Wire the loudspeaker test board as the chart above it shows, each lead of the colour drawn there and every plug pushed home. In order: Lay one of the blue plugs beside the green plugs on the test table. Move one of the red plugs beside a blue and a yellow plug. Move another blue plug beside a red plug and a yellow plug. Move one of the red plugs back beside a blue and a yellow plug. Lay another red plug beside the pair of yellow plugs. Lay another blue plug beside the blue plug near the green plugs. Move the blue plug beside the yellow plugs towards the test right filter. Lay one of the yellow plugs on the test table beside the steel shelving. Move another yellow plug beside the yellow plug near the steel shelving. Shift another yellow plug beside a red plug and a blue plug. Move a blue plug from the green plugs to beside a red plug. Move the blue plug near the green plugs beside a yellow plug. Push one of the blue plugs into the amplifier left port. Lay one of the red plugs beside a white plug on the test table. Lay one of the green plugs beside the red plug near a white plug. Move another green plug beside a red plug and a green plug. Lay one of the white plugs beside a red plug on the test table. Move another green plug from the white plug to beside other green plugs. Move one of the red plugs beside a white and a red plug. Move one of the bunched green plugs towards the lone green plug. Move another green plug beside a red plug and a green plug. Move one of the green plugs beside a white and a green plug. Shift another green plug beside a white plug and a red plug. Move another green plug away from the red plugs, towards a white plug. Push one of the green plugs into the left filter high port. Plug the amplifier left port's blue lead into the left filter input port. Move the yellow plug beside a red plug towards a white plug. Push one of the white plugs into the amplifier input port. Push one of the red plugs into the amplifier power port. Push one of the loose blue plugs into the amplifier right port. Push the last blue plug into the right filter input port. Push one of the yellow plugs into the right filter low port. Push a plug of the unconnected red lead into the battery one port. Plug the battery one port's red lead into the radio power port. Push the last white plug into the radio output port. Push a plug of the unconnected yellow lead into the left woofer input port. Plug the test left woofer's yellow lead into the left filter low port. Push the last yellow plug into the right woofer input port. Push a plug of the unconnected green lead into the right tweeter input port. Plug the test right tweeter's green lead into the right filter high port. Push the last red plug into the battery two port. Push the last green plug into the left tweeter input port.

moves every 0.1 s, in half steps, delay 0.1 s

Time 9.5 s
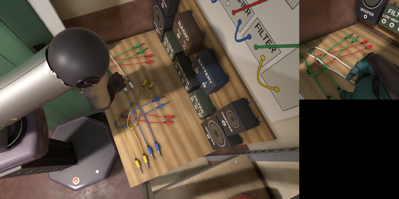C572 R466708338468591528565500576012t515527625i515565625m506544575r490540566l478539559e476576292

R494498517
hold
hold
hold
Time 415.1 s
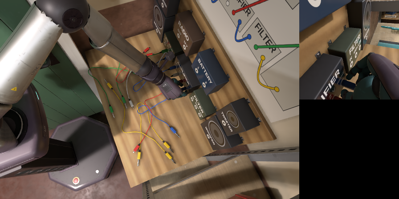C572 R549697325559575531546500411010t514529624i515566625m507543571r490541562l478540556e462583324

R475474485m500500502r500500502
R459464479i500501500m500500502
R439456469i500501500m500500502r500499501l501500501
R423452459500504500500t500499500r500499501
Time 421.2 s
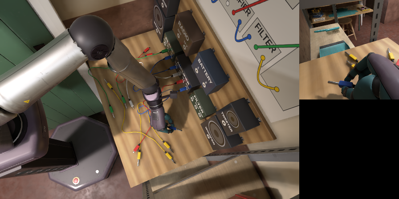C572 R537713283561577482472500404000t514536624i516558626m507544564r490541557l479541552e474596315

hold
Rr500502499
hold
hold
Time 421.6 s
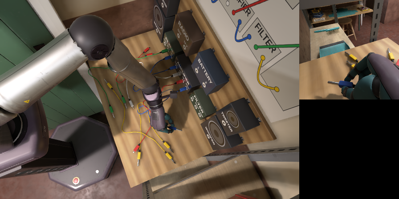C572 R537713283562577482472500404001t514536624i516558626m507545563r490543556l478542551e474595315

hold
hold
hold
hold
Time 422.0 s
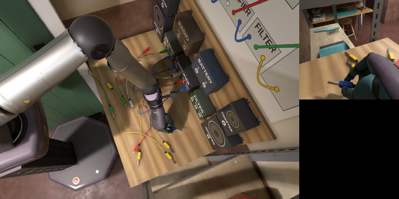C572 R537713283562577482472500404001t514536624i516558626m507545563r490543556l478542551e474595315

R498486498
R498470498
R498442498
R498418498e477432493
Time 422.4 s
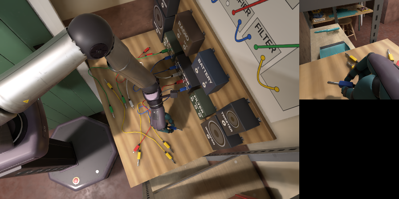C572 R537711283562577482472500404001t514536624i516558626m507545563r490543556l478542551e474594315

R500396502500496498500
R498386508500490498500
R496394518499480496500
R494410527499472496500
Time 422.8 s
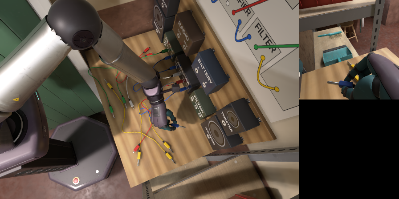C572 R537695284563576484475501403001t515535624i516558626m507545563r490543556l478542551e470582313

R492436539499462494500
R490458549500456492500
R489480555500452492500
R490496559500450490500
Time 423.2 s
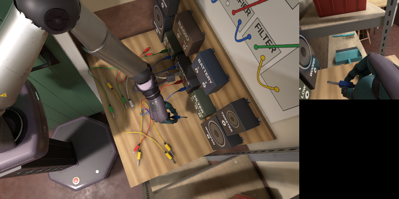C572 R536685291567574497494501400001t515535624i516558626m507545563r490543556l478542551e462571315

R498508557502452490500
R505520554502454490500
R515532546501462494500
R523544537501470496500
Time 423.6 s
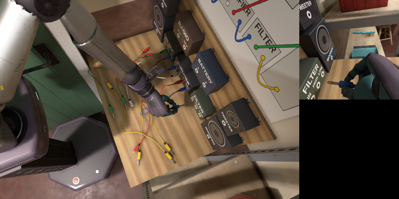C572 R536686301569570515520501402001t515535624i516558626m507545563r490543556l478542551e457571321

R527550528501480496500e517556526
R527552518
R520542510
R513532505
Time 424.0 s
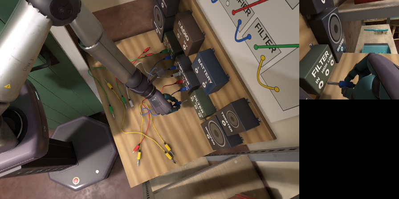C572 R540694306569569522531500405001t514535624i516558626m507545563r490543556l478542551e458579325

R508518502
hold
hold
hold
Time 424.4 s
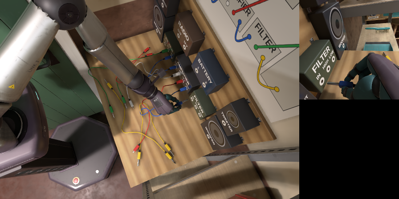C572 R542697307569569523531500405001t514535624i516558626m507545563r490543556l478542551e460584326

hold
hold
hold
hold
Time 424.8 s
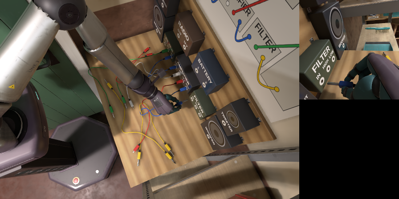C572 R542697307569569523531500405001t514535624i516558626m507545563r490543556l478542551e460584326

hold
hold
hold
hold
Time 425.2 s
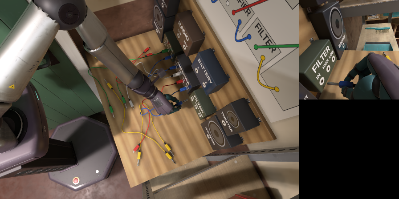C572 R542697307569569523531500405001t514535624i516558626m507545563r490543556l478542551e460584326

hold
hold
hold
R504498499500504502500
R512498502501508504500
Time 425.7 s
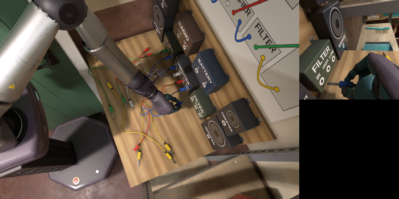C572 R542697307569569522531500405001t514535624i516558626m507545563r490543556l478542551e460584326

R519498506501510504500
R525498509501512504500
R523500507
R521500506
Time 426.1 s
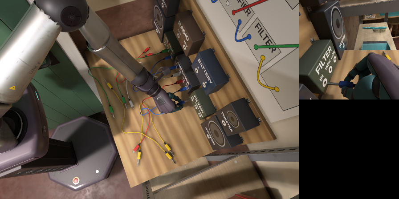C572 R545697308568570519526501403001t514535624i516558626m507545563r490543556l478542551e461584325

R518500504
R512498502
R508498502
hold
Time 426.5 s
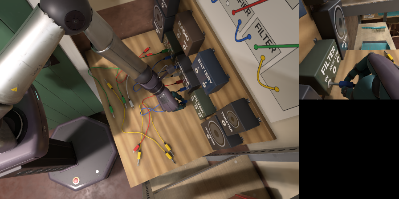C572 R548697309568571518524501403001t515535624i516558626m507545563r490543556l478542551e463585324

R500498498
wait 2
R500498498500494500500t502515495i502485494
R502498498498488500500t503518494i503482493
R507498497498480500500e491506512
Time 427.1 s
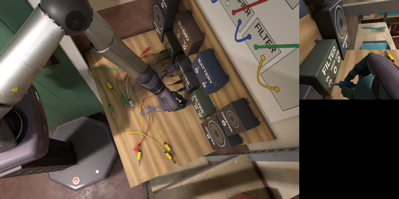C572 R548697309568571518525501403001t515535624i516558626m507545563r490543556l478542551e463585324

R509498498498474498500i502482493
R510498502498472498500
R511498506498474500500t502522492i502478491
R512498509498480500500t503526489i505475489
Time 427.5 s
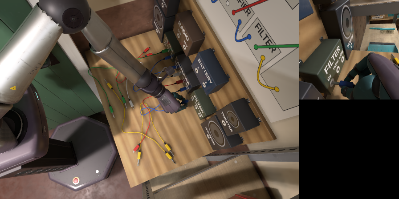C572 R549697309566571525536500407001t515536624i516558626m507545563r490543556l478542551e462586326

R516498513t503529487i505472486
R517498518t503531485i506468483
R518496520t503534482i507465480
R520496521t504535481i508463479
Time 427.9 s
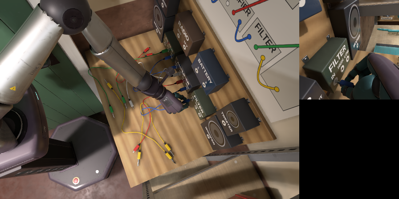C572 R551698310564571529543499410000t516537624i516558626m507545563r490543556l478542551e462586325

R524496521t504535482
R526496522i508463479
R526496522
hold
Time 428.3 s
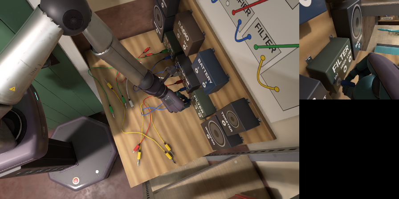C572 R552697311564571529543499410000t514538624i516559626m507545563r490543556l478542551e463587325

hold
hold
hold
R503498507
R500498500t505526488i506470486
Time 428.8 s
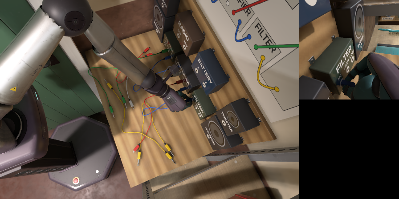C572 R554697312564571529543499410000t514538624i515560626m507545563r490543556l478542551e463587325

R498500498t501509497i502489497
Rt500499500i500501500
Rt499497500i499503500
Rt499495500i499505500
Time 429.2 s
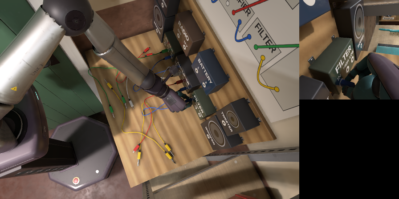C572 R554697312564571530544499410001t514537624i515561626m507545563r490543556l478542551e463587325

Rt501492500i500505499m500498503r500498504l500500503
R498498498m500497505r500499503l500499503
Ri500500499m500500506r500498507l501498506
Rm500500504r500499504l500499503
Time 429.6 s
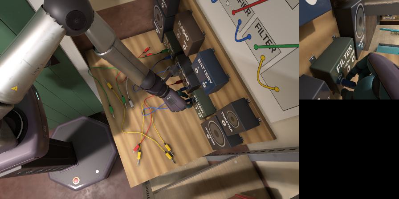C572 R554698312564571530544499410010t514530624i515567626m507543566r490542559l478541553e463587325

R493494494i500498500r500500504l500500503
R488486491m500500502r500500502l500500502
R472476486m500500502r500500502
R457466479m499501504r500499503l501499502e480460500
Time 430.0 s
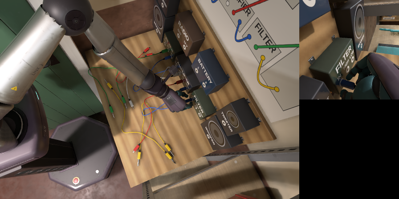C572 R553697312564571530544499410011t515529624i515566625m507543570r490541563l478540557e463586325

R437458471m500500502r500500502e472446496
R420454461500504498500t500499501i500501500m500500502r500499501e466440495
R414456452501510496500m500500502e466446495
R417462446499518494500
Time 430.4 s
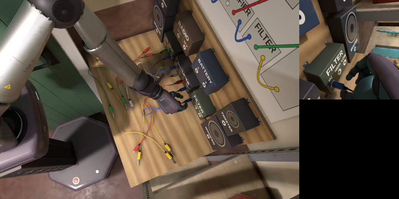C572 R545691308564571530544499410011t515528624i515566626m507543573r490541566l479539559e459579324

R434474443498528491500
R451482443497538487500i500499500
R465492442497544487500
R473496443495550487500
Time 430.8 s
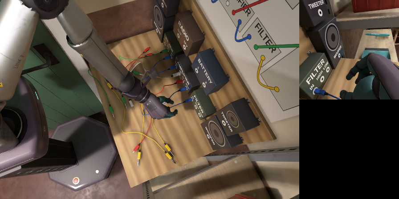C572 R534686299570568521532497405012t514528625i515566626m506543574r490540566l479539559e454574325

R479498445494552489500
R482500449496552491500
R485508454497552493500
R486516460499552496500
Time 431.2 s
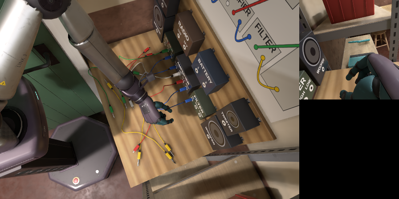C572 R531685290577563500506493400012t514528625i515566626m506543574r490540566l479539559e455576327

R488526467500554498500
R491534476502554500500
R494540480504554501500
R497542485505552503500
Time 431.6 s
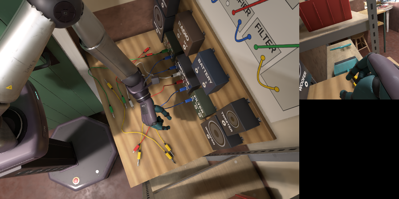C572 R529689284575562477477492403012t514528625i515566626m506543574r490540566l479539559e461581324

R499544487509552504500
R498542489511552506500
R500540488513552507500
R500538488515550507500
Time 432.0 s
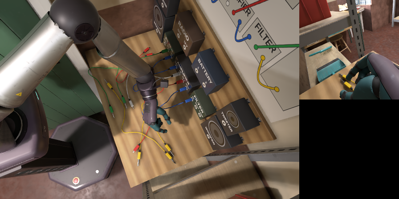C572 R529695282565564460451495413012t514528625i515566626m506543574r490540566l479539559e468588319

R500538488516550510500
R500536488516548510500
R500534488516544510500
R500528488517538508500
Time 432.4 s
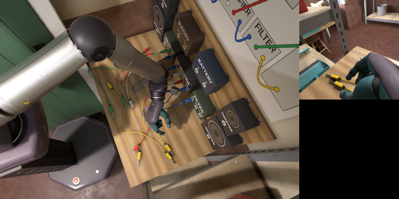C572 R528702280550570449429499429012t514528625i515566626m506543574r490540566l479539559e476594312

R500522492513530507500
R500514492509522504500
R499508496505514503500
hold
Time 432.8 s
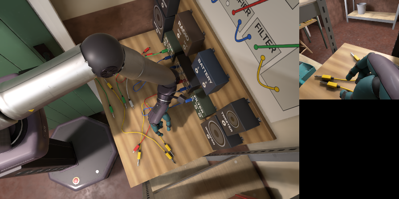C572 R528706278537576446418500443012t514528625i515566626m506543574r490540566l479539559e480599305

hold
hold
hold
R500506490500498500500
R502512480500496500500
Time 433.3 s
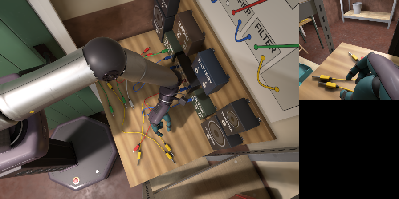C572 R528707278535577446416500446012t514528625i515566626m506543574r490540566l479539559e481600304

R505526464500494500500
R508536451500492500500
R510546441500490500500
R511550439500490500500
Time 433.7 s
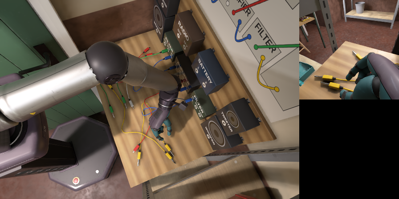C572 R529711273536577447418500443012t514528625i515566626m506543574r490540566l479539559e482602303

R511550449500492500500
R510546463500494498500
R507540477
R503534486
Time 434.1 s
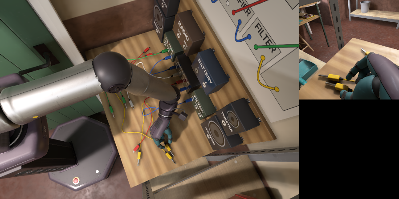C572 R531718266539576448420500440012t514528625i515566626m506543574r490540566l479539559e484608300

R502524492
R499516496
hold
hold
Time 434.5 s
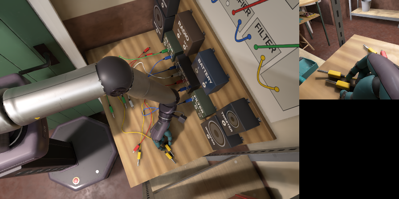C572 R531722264539576449420500440012t515528625i515566626m506543574r490540566l479539559e485612299

Rt500506500i500495500
hold
Rt500507500i500494500
Rt499507499i500494500
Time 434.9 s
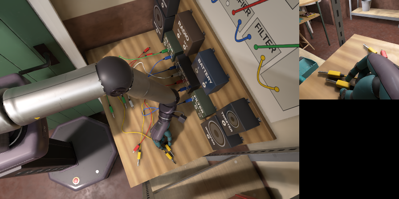C572 R531723265540576449420501440006t516531625i516562626m506543575r490540566l479539559e485612299

Rt499507499i501494500
Rt499502499i501496499
Rt500509497i502491497m500500499r500500499
Rt501517494i503484493m500500497r500500497l500500498
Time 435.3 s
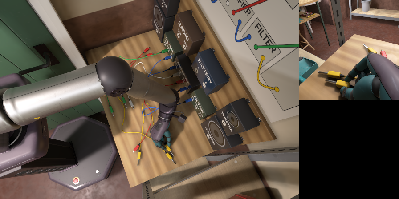C572 R531723264539576449420500440002t516534625i516559626m506543575r490540566l479539559e485612299

Rt501523491i503479490l501500497
R498494500i503479491m500500497r500500497
R498486500m500500497r500500497l501501497
R496468501t501519493i503483493m500500497r500500497
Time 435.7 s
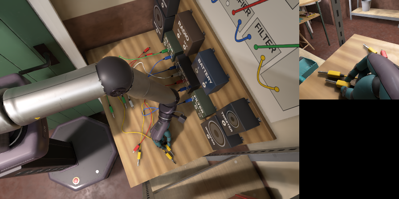C572 R531723265539576449420500440000t516535624i516557625m506543571r490540562l479539556e485612299

R495452505t501512496i501488496m500500497r500500497l500500498
R493446507t502510497i501490497m500500497r500500497l500500498
R493452507m500500497l500500498
R493466505t502510497m500500497r500501498l500501498
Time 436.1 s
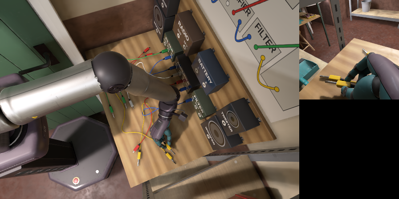C572 R531716265539576449420501439001t515536624i516559626m506544567r490540559l479540553e484606299

Ri501489496m500500497
hold
Rm500501498r499501499l500501499
hold
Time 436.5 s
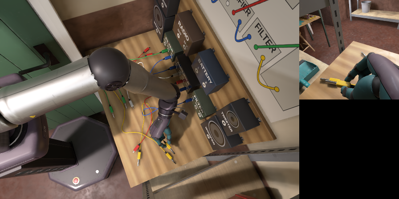C572 R530713266539576449420501440001t516535624i516558626m506544564r490541557l479541552e483602299

hold
R498488498r500502499
R498472498
R498444498e489454502
R498418500e484434501
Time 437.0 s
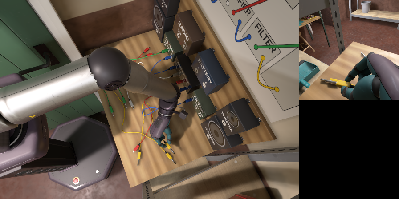C572 R530712266539576449420500440001t516535624i516558626m506545563r490542556l478541551e483601299

R500398500500496500500e476416499
R500392502500492500500e470410498
R503402505500482500500
R504418509498474500500
